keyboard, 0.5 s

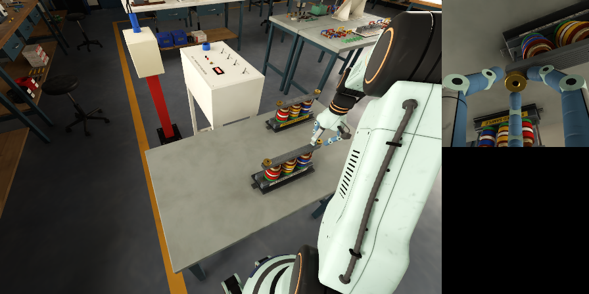R 394 538 496, -1 100 0, -90 -1 43, 37, tips 0 -27 147, 23 13 146, -23 13 146. Base. Camera 709, 0 76 65, 100 0 0

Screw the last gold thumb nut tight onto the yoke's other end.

> i1 q59
